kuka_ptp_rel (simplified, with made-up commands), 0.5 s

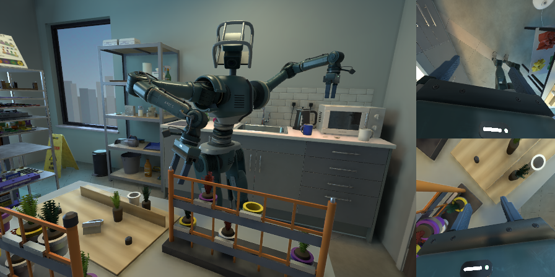R joints 66 107 -89 124 68 -82 123, 223 -531 200, -14 -32 -94, -98 20 8, 64. L joints -21 124 33 89 122 -97 18, 419 405 485, 0 0 -100, 0 -100 0, 110. Torso joints 483. Base. Camera 759 -928 482, -68 70 -22, 71 70 3

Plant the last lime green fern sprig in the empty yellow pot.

R: PTP_REL {A1 -2.03, A2 11.83, A3 -12.73, A4 -6.78, A5 -6.91, A6 12.13, A7 5.24}
L: PTP_REL {A1 -0.02, A2 -0.18, A3 -0.10, A4 0.30, A5 -0.15, A6 0.22, A7 0.12}
SET_torso({t1 2.0})
